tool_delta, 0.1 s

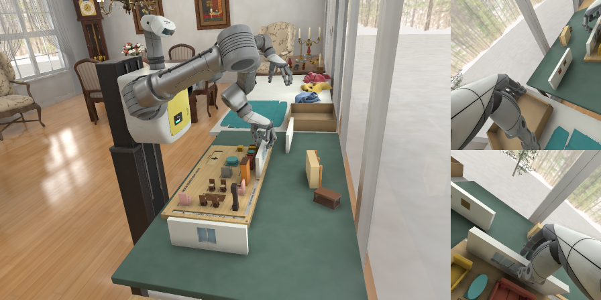R 117 495 1137, 2 100 1, 96 -1 -29, 25, tips 15 29 135, 25 71 136, 6 69 135, -11 44 65. L 259 361 1655, 0 100 0, -71 0 70, 104, tips 9 10 133, 25 -112 135, 6 -113 135, -11 -113 131. Base. Camera 596, -3 41 91, 100 8 0

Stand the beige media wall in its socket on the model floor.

R500500475500500500498t500502500i501499499m501500500r500499504 L500500500t500500500 B500500500
